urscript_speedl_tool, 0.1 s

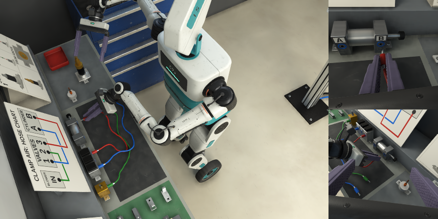R -388 1192 1013, -22 58 -78, -96 1 28, 120. L -419 1411 806, -75 62 -23, -44 -19 88, 12. Base. Camera 1463, -2 86 51, 100 2 0

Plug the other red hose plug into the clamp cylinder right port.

speedl(in_tool([0.000, 0.000, 0.000, 0.00, 0.00, 0.00]), a=5) # right
rq_move(15) # right
speedl(in_tool([0.005, -0.002, 0.012, 0.08, 0.04, -0.07]), a=5) # left
rq_move(255) # left
set_base([0.000, 0.000, 0.00])
